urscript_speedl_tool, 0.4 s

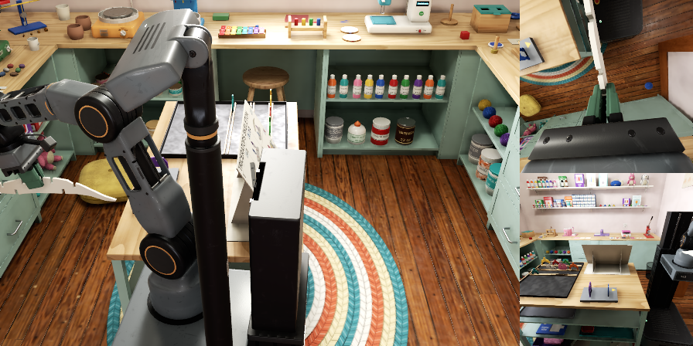R -535 738 1064, 28 96 -3, -12 0 -99, 6. Base. Camera 1879, -1 56 83, 100 1 0

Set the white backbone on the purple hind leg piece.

speedl(in_tool([0.004, -0.017, 0.009, 0.02, 0.00, -0.06]), a=5)
rq_move(247)
set_base([0.000, 0.000, -0.003])
